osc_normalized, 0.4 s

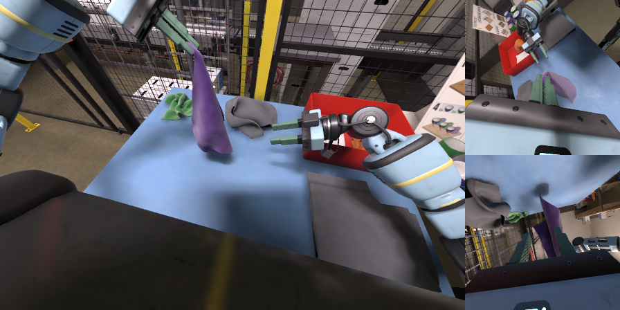R 527 -27 161, -1 92 -40, -100 -1 0, 47. L 504 184 377, 0 -76 -65, -67 48 -57, 3. Base. Head 14 54. Camera 184 18 501, 56 14 -81, 25 -97 0

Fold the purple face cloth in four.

[0.046, 0.047, -0.007, 0.022, -0.006, 0.002, 0.15, 0.000, 0.001, 0.004, -0.008, -0.256, -0.216, 0.97, 0.000, 0.000, 0.000, 0.000, 0.000]
